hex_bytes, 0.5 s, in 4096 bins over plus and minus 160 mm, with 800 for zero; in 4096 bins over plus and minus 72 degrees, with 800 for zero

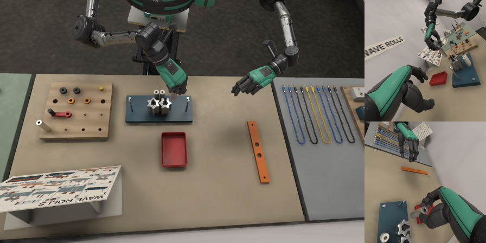R 37 675 434, 0 100 0, 81 0 -58, 13, tips 15 32 124, 24 59 125, 6 60 125, -10 43 56, -22 42 51. L 300 708 454, -42 87 -27, 74 50 46, 53, tips 15 -13 124, 24 -81 126, 7 -80 126, -10 -40 66, -22 -39 60. Base. Camera 924, 9 91 40, 100 -9 0

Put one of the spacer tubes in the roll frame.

A2A9F19307FB7FB7EDFF7800800800800800800800800800800800800800800800800800800800800800720800800800800800800800800800800800800800800800800800800
